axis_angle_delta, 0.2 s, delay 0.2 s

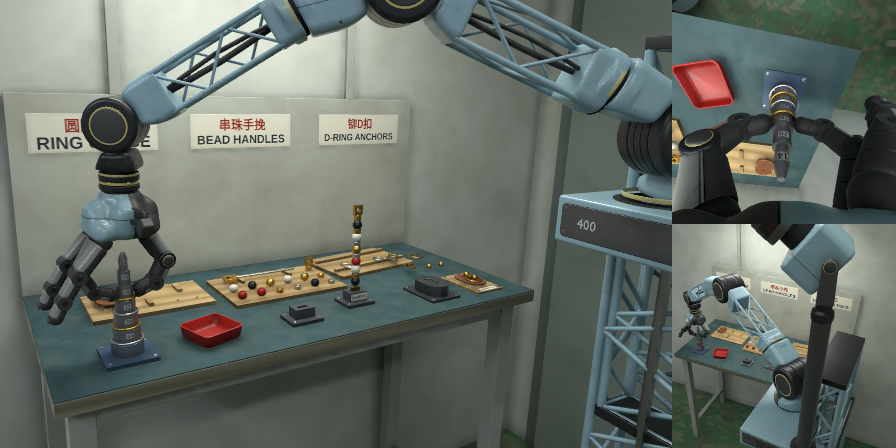R 847 -387 926, 1 -5 -100, 98 18 0, 27, tips 0 -28 158, 30 109 168, 0 22 160, -30 109 168. Base. Camera 974 553 1257, -47 -86 -22, -88 48 3

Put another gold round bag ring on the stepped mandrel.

position: 0.0 0.1 0.0; rotation: 0.80 -0.59 -0.12 0.2; gripper: 2.4; thumb: 0.0 0.1 0.0; index: 0.0 0.0 0.0; middle: 0.0 -0.1 0.0; ring: 0.0 0.0 0.0
base: 0.0 0.0 0.0
